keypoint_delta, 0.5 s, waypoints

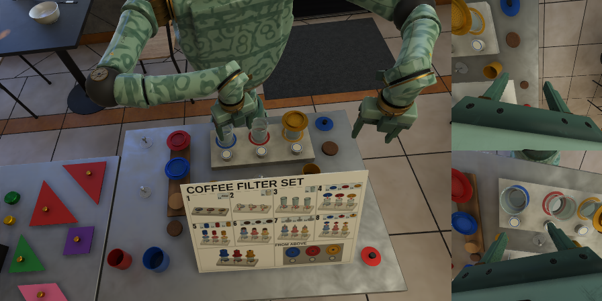R -34 690 487, 0 100 0, 91 0 41, 82. L 328 641 414, 0 100 1, 97 1 -24, 72. Base. Camera 838, -8 85 52, 100 9 0

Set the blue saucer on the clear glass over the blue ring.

R306539440497500501497501501 B500500500
